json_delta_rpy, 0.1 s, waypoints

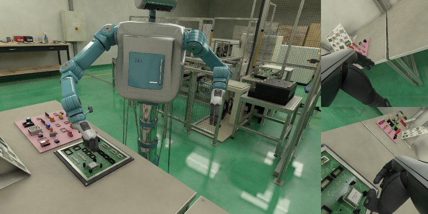R 491 -138 93, 0 0 -100, 51 86 0, 6, tips 18 31 106, 18 63 108, 6 43 74. L 256 376 229, 0 0 -100, -100 0 0, 96, tips 15 12 123, 21 -106 124, 4 -106 125. Base. Camera 1157 281 622, -91 -16 -38, -20 98 6

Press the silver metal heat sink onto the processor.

{"right": {"position": {"x": 0.9, "y": 0.9, "z": 0.1}, "rotation": {"roll": 0.1, "pitch": 0.1, "yaw": 0.1}, "thumb": {"thumb_x": 0.2, "thumb_y": -0.5, "thumb_z": -0.5}, "index": {"index_x": -0.2, "index_y": 0.0, "index_z": 0.0}, "middle": {"middle_x": -0.1, "middle_y": 0.2, "middle_z": -0.7}}, "left": {"position": {"x": -0.4, "y": -0.3, "z": 0.0}}, "base": {"forward": -0.4, "left": 0.3, "turn_left": 0.0}}
